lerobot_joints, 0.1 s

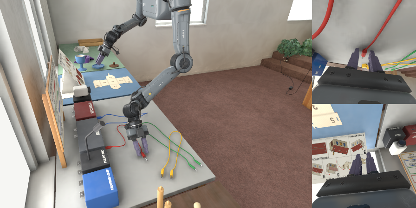R joints -23 50 -17 125 -15 -51 60, 376 -278 237, 57 6 -82, -9 100 1, 18. L joints -7 14 -7 66 42 -60 68, 304 494 18, -6 55 -83, -99 -11 0, 30. Torso joints 652. Base. Camera 534 1197 699, -34 -80 -49, -93 38 2
{"right_j1.pos": -23.2, "right_j2.pos": 50.0, "right_j3.pos": -17.4, "right_j4.pos": 125.0, "right_j5.pos": -15.5, "right_j6.pos": -51.4, "right_j7.pos": 60.4, "right_grip.pos": 19, "left_j1.pos": -6.6, "left_j2.pos": 13.8, "left_j3.pos": -6.5, "left_j4.pos": 66.4, "left_j5.pos": 41.6, "left_j6.pos": -59.7, "left_j7.pos": 67.7, "left_grip.pos": 32, "t1.pos": 651.7, "forward.pos": 0.0, "left.pos": 0.0, "turn_left.pos": 0.0}

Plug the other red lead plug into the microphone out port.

{"right_j1.pos": -23.2, "right_j2.pos": 50.0, "right_j3.pos": -17.4, "right_j4.pos": 125.0, "right_j5.pos": -15.5, "right_j6.pos": -51.4, "right_j7.pos": 60.4, "right_grip.pos": 19, "left_j1.pos": -6.4, "left_j2.pos": 13.7, "left_j3.pos": -6.5, "left_j4.pos": 66.1, "left_j5.pos": 41.9, "left_j6.pos": -59.9, "left_j7.pos": 67.8, "left_grip.pos": 0, "t1.pos": 651.7, "forward.pos": 0.0, "left.pos": 0.1, "turn_left.pos": 0.0}
